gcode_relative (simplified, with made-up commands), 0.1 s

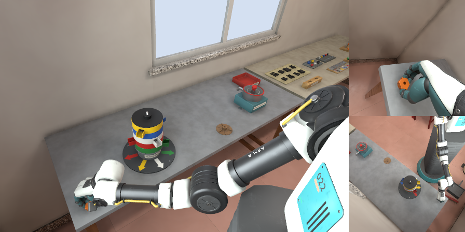R 628 -132 15, 0 0 -100, 100 5 0, 22, tips 15 26 124, 24 66 125, 6 60 125, -10 40 61, -21 40 55. Base. Camera 254 218 790, 15 -76 -63, -97 -22 3

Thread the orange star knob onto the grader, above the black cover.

G91 G1 X-0.1 Y0.1 Z1.2 A0.0 B0.0 C0.0 S7.2
M100 (little) -0.2 0.7 -1.0
